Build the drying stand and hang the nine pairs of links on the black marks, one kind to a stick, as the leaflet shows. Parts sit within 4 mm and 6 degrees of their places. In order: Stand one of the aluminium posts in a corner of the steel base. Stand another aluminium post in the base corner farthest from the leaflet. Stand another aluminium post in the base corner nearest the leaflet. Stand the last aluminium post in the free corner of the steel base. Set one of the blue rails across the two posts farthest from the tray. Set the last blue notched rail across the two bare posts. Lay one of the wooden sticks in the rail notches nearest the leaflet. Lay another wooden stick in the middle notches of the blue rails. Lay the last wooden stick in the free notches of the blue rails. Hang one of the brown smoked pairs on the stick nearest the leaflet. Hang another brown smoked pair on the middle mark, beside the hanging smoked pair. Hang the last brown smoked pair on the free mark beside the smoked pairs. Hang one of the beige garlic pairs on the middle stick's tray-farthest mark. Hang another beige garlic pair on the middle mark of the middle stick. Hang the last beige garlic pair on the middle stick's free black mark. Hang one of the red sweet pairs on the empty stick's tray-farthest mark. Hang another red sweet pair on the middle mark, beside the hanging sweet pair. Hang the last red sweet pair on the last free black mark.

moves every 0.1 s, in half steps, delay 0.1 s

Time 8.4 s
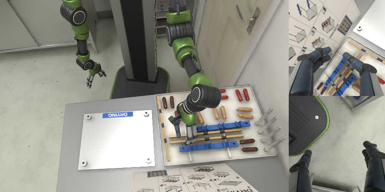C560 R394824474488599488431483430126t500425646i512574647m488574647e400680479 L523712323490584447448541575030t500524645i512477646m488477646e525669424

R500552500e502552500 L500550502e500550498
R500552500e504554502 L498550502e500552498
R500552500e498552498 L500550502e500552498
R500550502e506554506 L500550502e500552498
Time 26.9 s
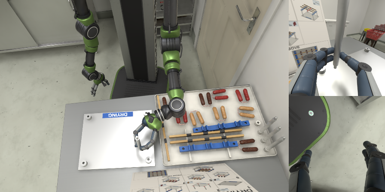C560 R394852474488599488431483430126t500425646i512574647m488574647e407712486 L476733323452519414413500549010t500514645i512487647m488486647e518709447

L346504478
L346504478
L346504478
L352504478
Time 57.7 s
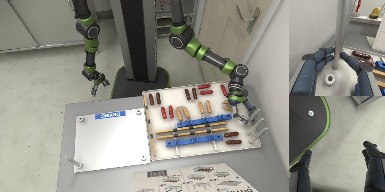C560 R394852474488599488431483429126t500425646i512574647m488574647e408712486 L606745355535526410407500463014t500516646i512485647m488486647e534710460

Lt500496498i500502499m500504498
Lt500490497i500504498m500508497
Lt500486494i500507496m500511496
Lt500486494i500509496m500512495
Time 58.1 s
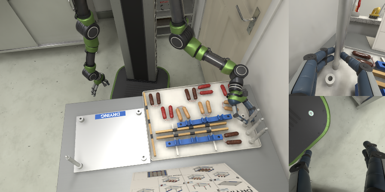C560 R394852474488599488431483429126t500425646i512574647m488574647e408712486 L606745355535526410407500463012t500516645i512487647m488486647e534710460

L500492502
L500486502t500488495
L500476502i500510496
L498472502
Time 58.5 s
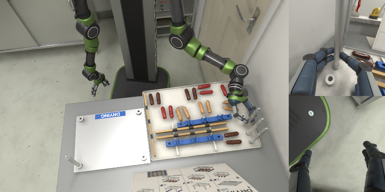C560 R394852474488599488431483429126t500425646i512574647m488574647e408712486 L606744355535526410407500463010t500514645i512487646m488487647e534710460

L498468502
L498470502
L500474502
L500480502
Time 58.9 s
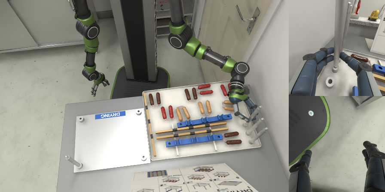C560 R394852474488599488431483429126t500425646i512574647m488574647e408712486 L606740355535526410407500463010t500514645i512487646m488487647e533710460

hold
hold
hold
hold
hold
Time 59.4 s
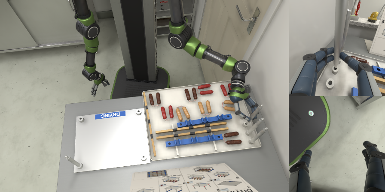C560 R394852474488599488431483429126t500425646i512574647m488574647e408712486 L606737355535526410407500463010t500514645i512487646m488487647e533710460

hold
hold
L498496502
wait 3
L492480502500502500500
L480466502500504500500
L450456505500510500500
L416460509498516500500
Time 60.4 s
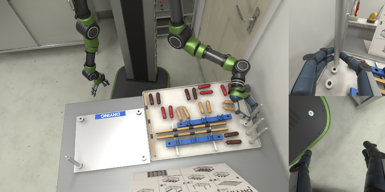C560 R394852474488599488431483429126t500425646i512574647m488574647e408712486 L605735355534526410407500464010t500514645i512487646m488487647e532710461

L384468511498522500500
L362474511498528500500
L354482512500532500500
L350486514500536500500
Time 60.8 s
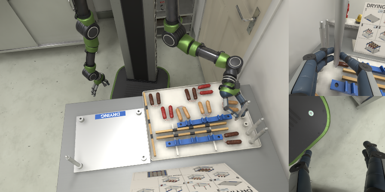C560 R394852474488599488431483429126t500425646i512574647m488574647e408712486 L588729356524526406403499475010t500514645i512487646m488487647e524712466

L350492514500538500500
L348494514498540500500
L350496512498542500500
L350496512498544500500
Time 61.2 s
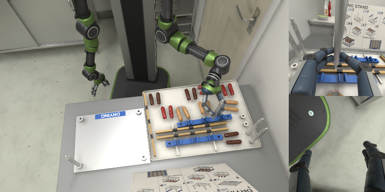C560 R394852474488599488431483429126t500425646i512574647m488574647e408712486 L561728358504526404400500496010t500514645i512487646m488487647e516712473

L350498512500544500500
L348502512500544500500
L348502510500544502500
L350502510500542502500
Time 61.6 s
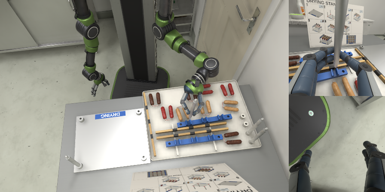C560 R394852474488599488431483429126t500425646i512574647m488574647e408712486 L538727359483526405402500518010t500514645i512487646m488487647e513711479

L350504510500542502500
L350506512500540500500
L348506512498538500500
L348506512498534500500
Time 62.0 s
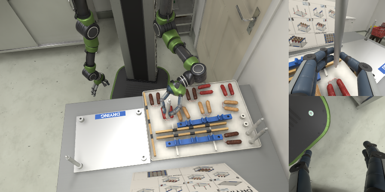C560 R394852474488599488431483429126t500425646i512574647m488574647e408712486 L508728361458526413410499543010t500514645i512487646m488487647e514711481

L348506510500530500500
L348506510500526500500
L348506510500520500500
L346508512
